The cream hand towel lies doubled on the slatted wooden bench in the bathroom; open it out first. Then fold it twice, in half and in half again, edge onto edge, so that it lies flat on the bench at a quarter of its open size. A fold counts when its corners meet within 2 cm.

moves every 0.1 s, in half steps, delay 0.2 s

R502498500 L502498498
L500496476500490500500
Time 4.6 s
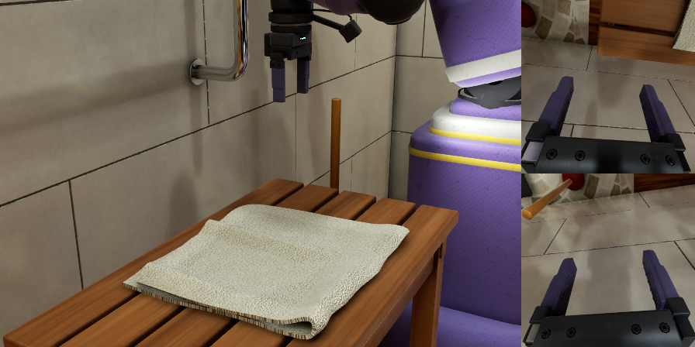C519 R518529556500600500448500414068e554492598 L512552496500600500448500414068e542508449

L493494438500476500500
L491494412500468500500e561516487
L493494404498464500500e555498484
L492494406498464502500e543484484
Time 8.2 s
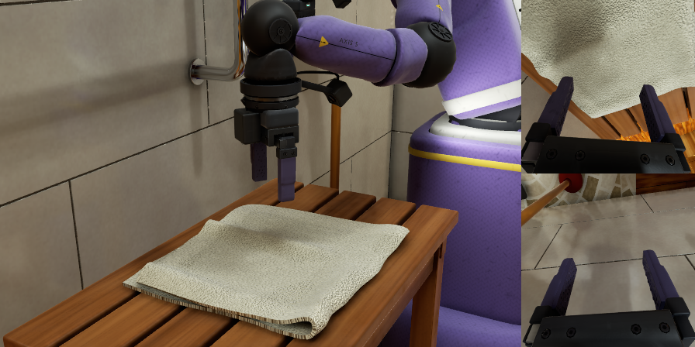C519 R518544556500600500448500414068e551505601 L503567425500600500540500408068e553529449

L505562505
L506556503
L504542503
L502528502
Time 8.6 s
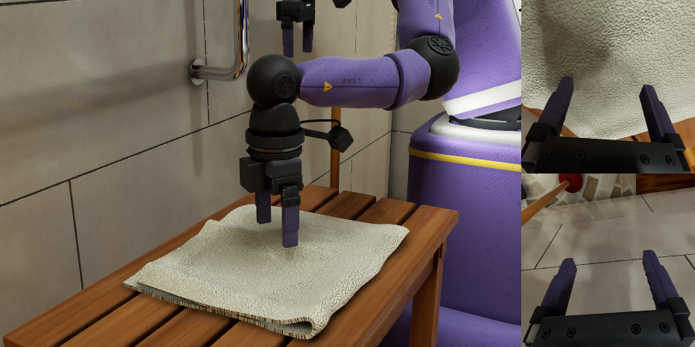C519 R518544556500600500448500414068e551505601 L504582427500600500540500408068e555533451

L502514500
hold
hold
L510500514500528500500
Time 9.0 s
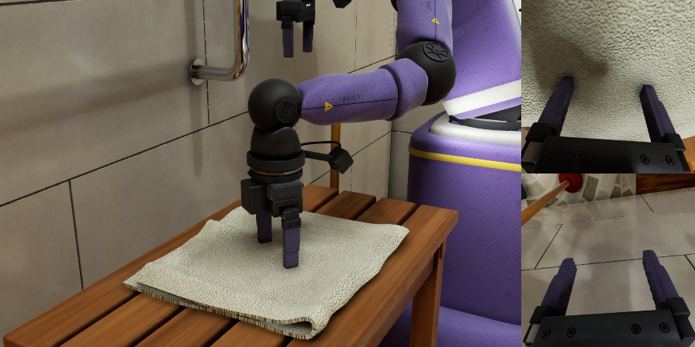C519 R518543556500600500448500414068e551505601 L504587427500600500540500408068e554535453

L520502529500556500500
L523502534500566500500
L523500534500568500500
L525500536500568500500
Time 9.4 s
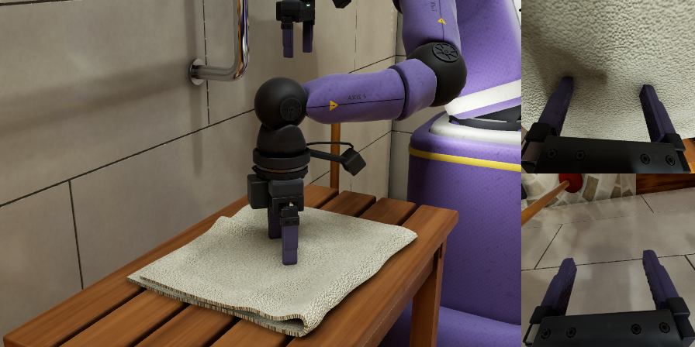C519 R518544556500600500448500414068e551505600 L506587430500600500514500401068e557536453

L525502536500568498500
L525502534502568498500
L525500534502568500500
L523500534500570500500
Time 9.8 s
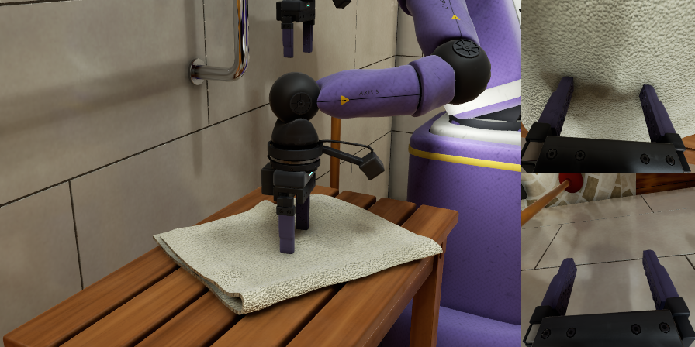C519 R518544556500600500448500414068e551505601 L511587438500600499464499407068e565535452

L523502534500570498500
L525502532500568498500
L525500532500568500500
L525500534502568500500
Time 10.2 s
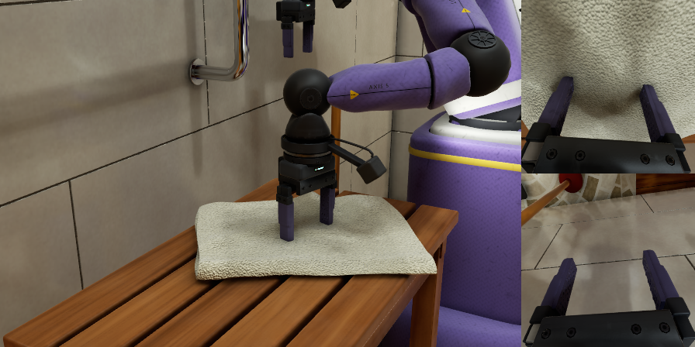C519 R518544556500600500448500414068e551505600 L515587445500600499423500436068e570532451

L523502532502564498500
L515502521500540500500
hold
hold
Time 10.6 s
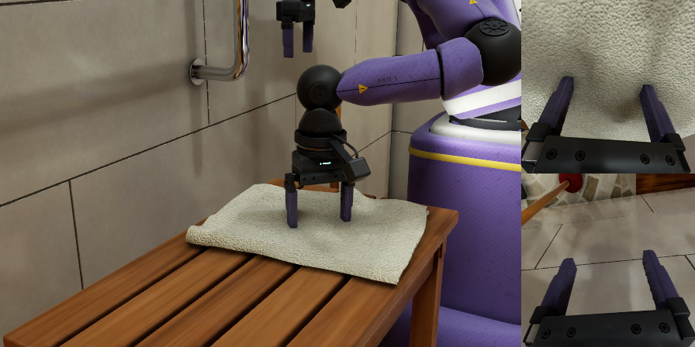C519 R518544556500600500448500414068e551505600 L520587451500600500403500477068e575529450

hold
L516500517500504498500
L530500531500506498500
L535502538500506500500
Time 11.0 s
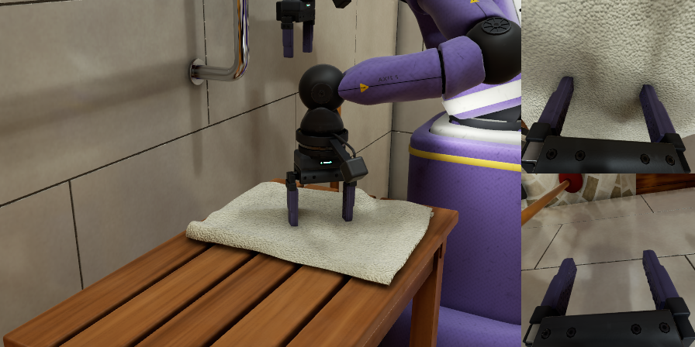C519 R518544556500600500448500414068e551505600 L520587452500600499402499480068e576528450

L533502537502506500500
L533500537502506500500
L531500535500504500500
L521502523
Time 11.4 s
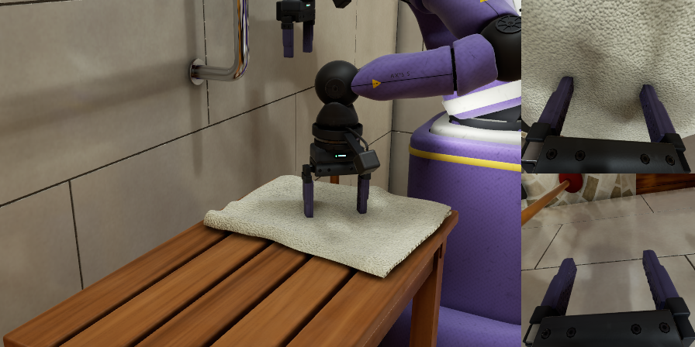C519 R518544556500600500448500414068e551505600 L527587460500600500401500485068e581528451

hold
hold
hold
hold
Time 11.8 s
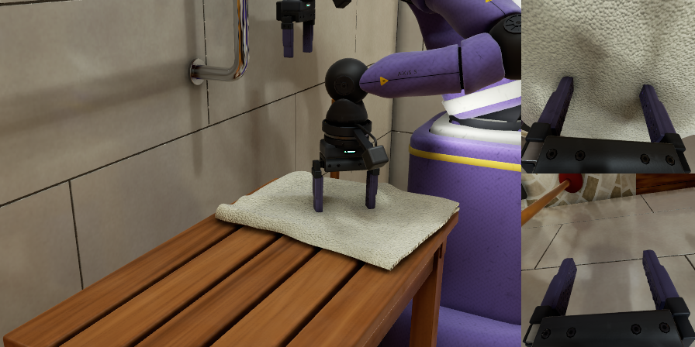C519 R518544556500600500448500414068e551505600 L530587463500600499401499486068e584527453

hold
hold
L504500501502488500500
L504500501502476500500
L502502500500470500500
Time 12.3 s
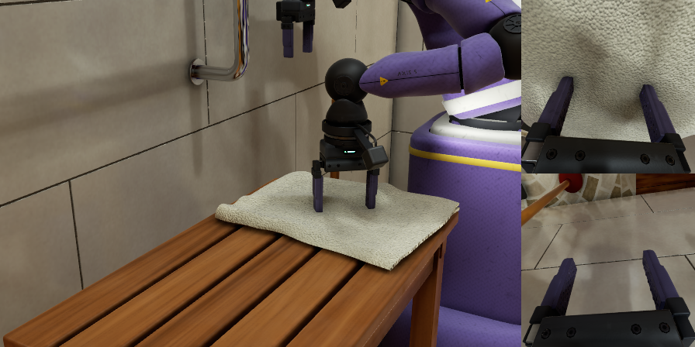C519 R518544556500600500448500414068e551505600 L530587463500600499401500485068e584527452

L502502500498472500500
L502500500500482500500
hold
hold
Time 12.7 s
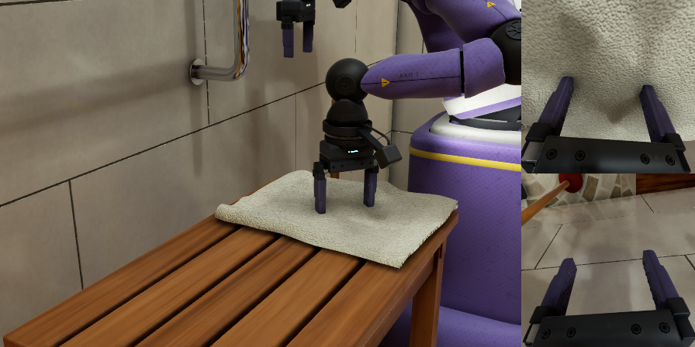C519 R518544556500600500448500414068e551505600 L530587464500600500406500466068e585529454

hold
L493474505500474500490
L484450512500448498490
L477454521505436495471
L469470528507434493500
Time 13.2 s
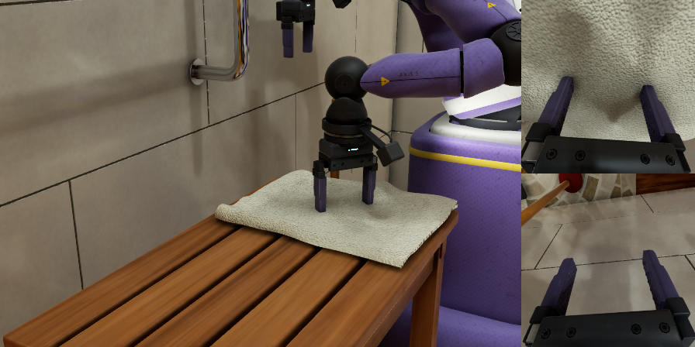C519 R518544556500600500448500414068e551505600 L529585464500600500409500458065e584530454

L465480533507434491500e441514489
L462484535510434489500e436496482
L464488535510436487500e436490482
L466492535508434485500e439494489
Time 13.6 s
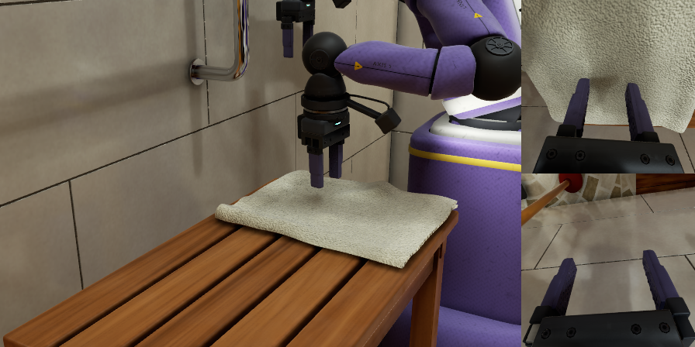C519 R518544556500600500448500414068e551505600 L523578470504600505440507420036e575534453

L472494536506434485500e447506500
L476496535504436484500e453502501
L481498533502436484500e456494497
L485500534501436482500
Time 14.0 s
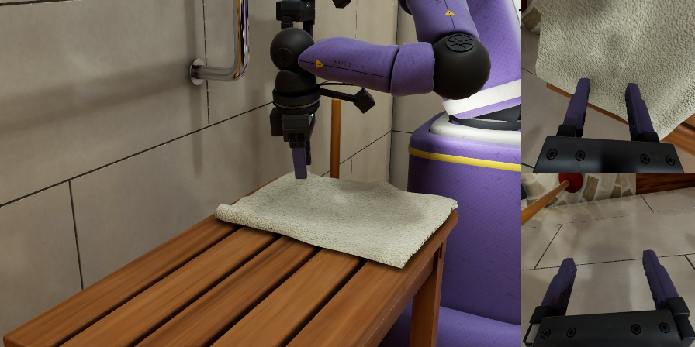C519 R518544556500600500448500414068e551505600 L515576478510598515486516402036e563533451

L490500537499436480500
L492502539497436479500
L496504540493436477500
L499506542493438477500
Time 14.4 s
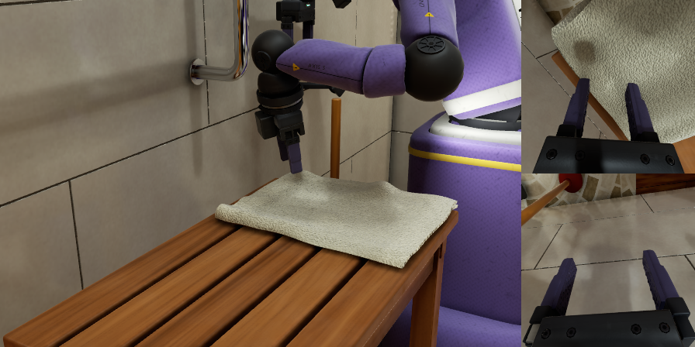C519 R518544556500600500448500414068e551505601 L511577485515597521536515408036e555534452

L501508545492438476500e466504511
L504508541492442476500e467496507
L505504523494464485500e479496505
L503500507
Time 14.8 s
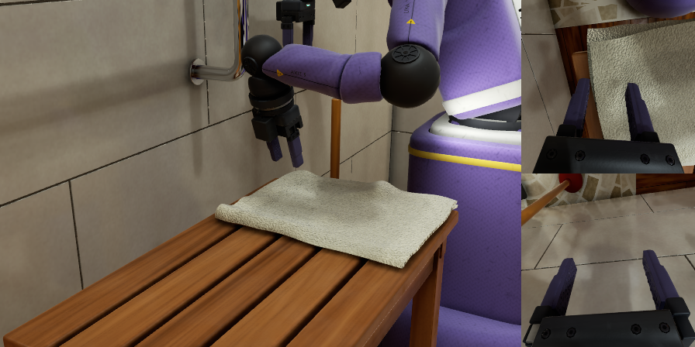C519 R518544556500600500448500414068e551505601 L510579495521595524576500434036e548536454

hold
hold
hold
L504498501
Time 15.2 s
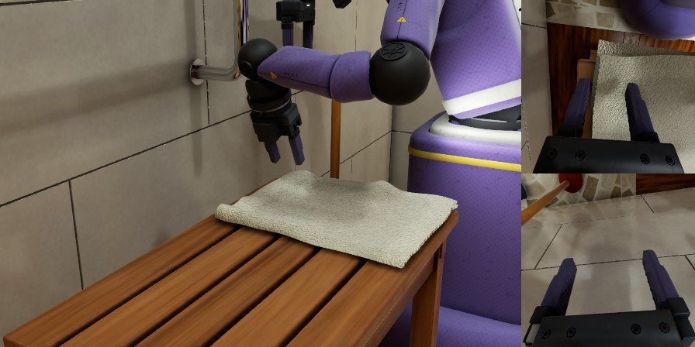C519 R518544556500600500448500414068e551505600 L510579498524594526585493447036e546536455

L504496501
L504496501
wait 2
L496506485
L490514472
L492520474
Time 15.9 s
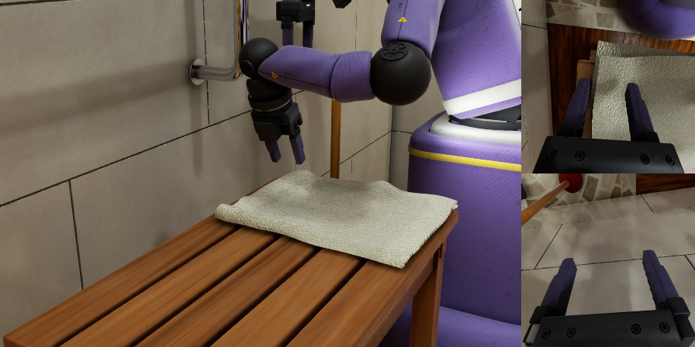C519 R518544556500600500448500414068e551505600 L511579498524594526585493447036e547536455

L494524485
L499524494
L500520498
L502510498
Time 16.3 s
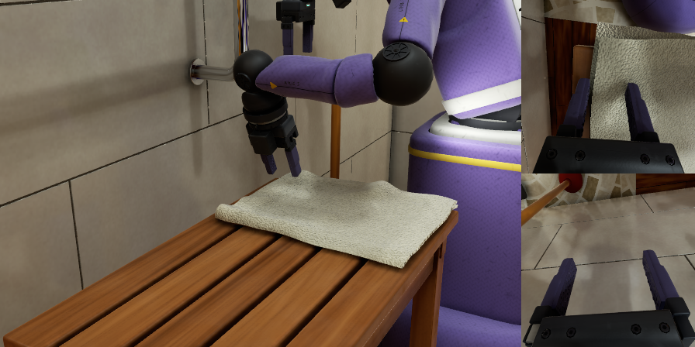C519 R518544556500600500448500414068e551505600 L509584493524594526585493447036e547536455

hold
hold
hold
L502498500500500500490
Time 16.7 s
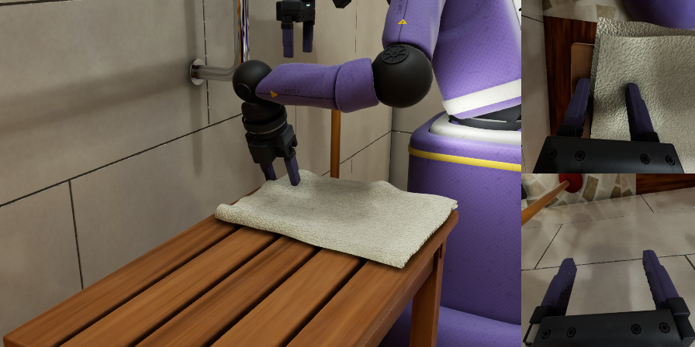C519 R518544556500600500448500414068e551505601 L508587493524594526585493447036e547536455

L502498500500500500490
L502498500500500502490
L502498500500500502490
L504498501500500500490
L502500500500500500490
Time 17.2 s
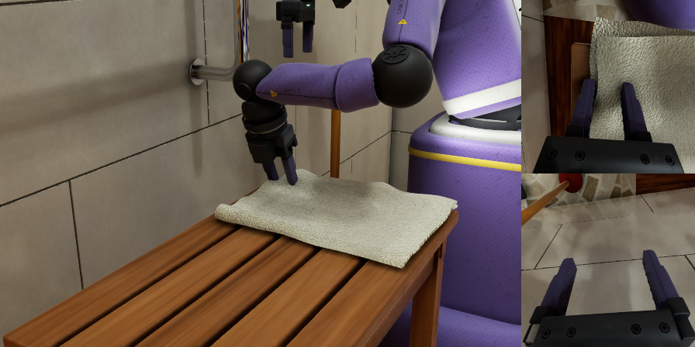C519 R518544556500600500448500414068e551505600 L508587493523594526585493447027e547536455

L502500500500500500491
L502498500500500500491
L504500501500500500495
L504502501500500500495
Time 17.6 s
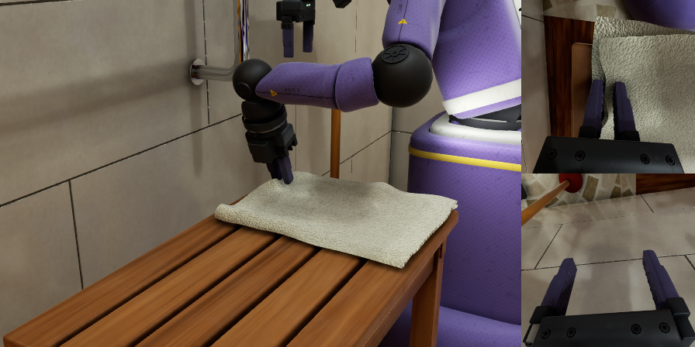C519 R518543556500600500448500414068e551505600 L508586493524594525585493447010e547536455

hold
hold
hold
L506486485505512507500
L511468469510524514500
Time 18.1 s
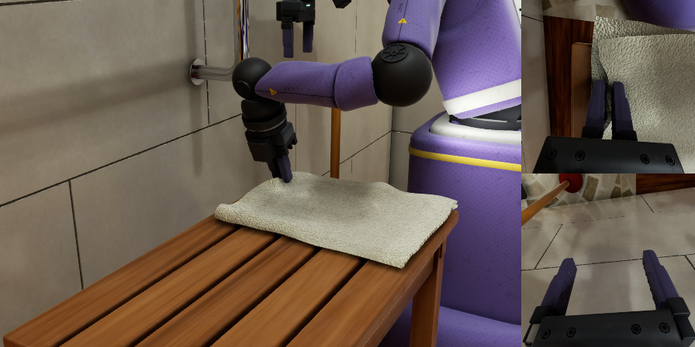C519 R518544556500600500448500414068e551505600 L508586493524594525585492447007e547536455

L514462464510528514500
R504498501 L514458464510530514500
L514454464510530516500
L513458466508528513500
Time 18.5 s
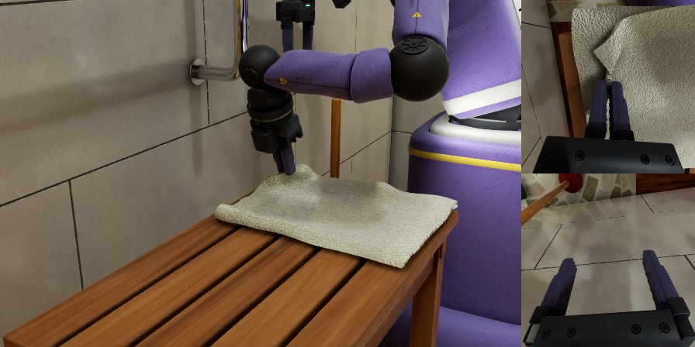C519 R518544556500600500448500414068e551505600 L510579486521594527575503434003e552534452

L509474479505518509500
L505490493
L502496498500502500500
L502498500
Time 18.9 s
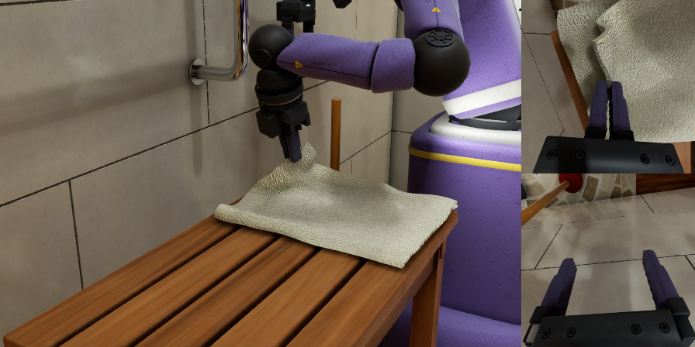C519 R518544556500600500448500414068e551505601 L512573481517594529563513423003e557532450

hold
hold
L515486466500526510500e514478488
L525476429499552520500
L527476415496560524500
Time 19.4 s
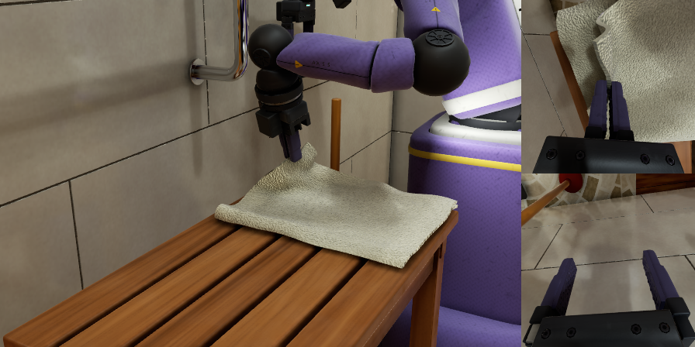C519 R518544556500600500448500414068e551505601 L512573481518594529562512423003e557532450

L526482413494562523500
L524490409490562523500
L523496404489562521500
L522500400485562518500
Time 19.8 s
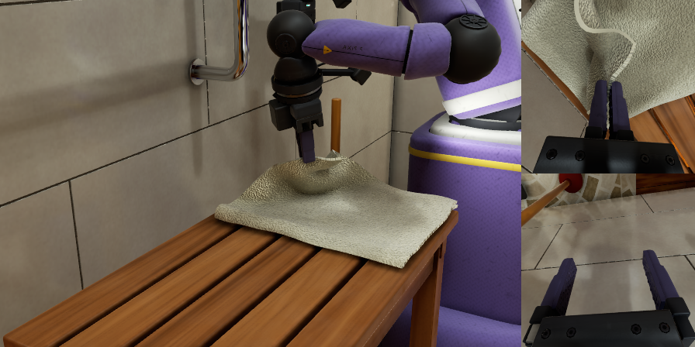C519 R518544556500600500448500414068e551505601 L517568464512597521523518404003e567527448

L518504398481562519500
L502506407479562517500
L484506421476560514500
L469504437474560514500
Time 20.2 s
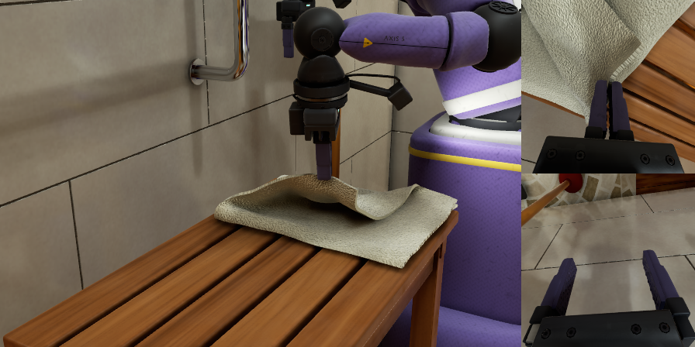C519 R518544556500600500448500414068e551505601 L521568442504600507475508403003e575523448

L462502447470560512500
L457502453468560509500
L454504454469558507500
L448506458468558509500
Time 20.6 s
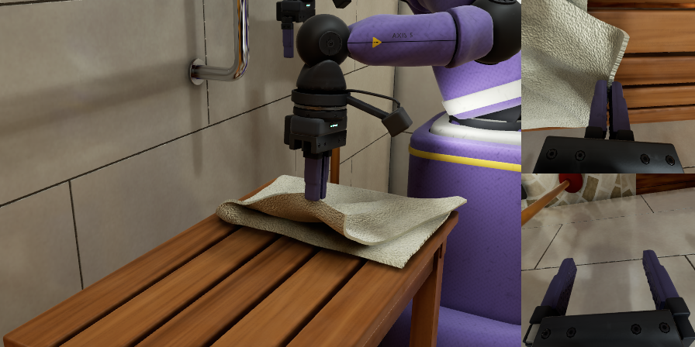C519 R518544556500600500448500414068e551505601 L515570427494599489435488425003e573520446

L441506461468558511500
L437506464468558513500
L430508469466556513500
L423510472461554506500
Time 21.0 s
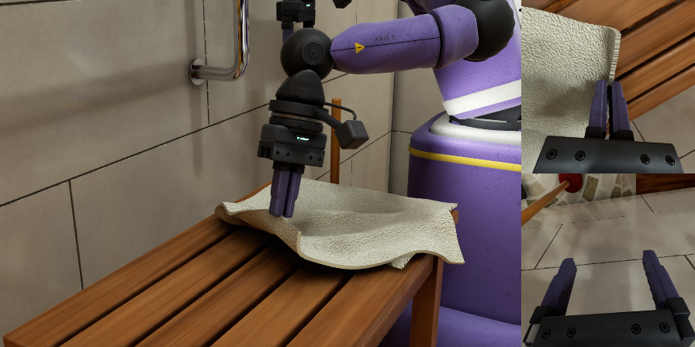C519 R518544556500600500448500414068e551505601 L503571418479594473412470464003e567519445

L417510477456552499500
L411512484454548497500
L412516490454546497500
L422520496454542499500
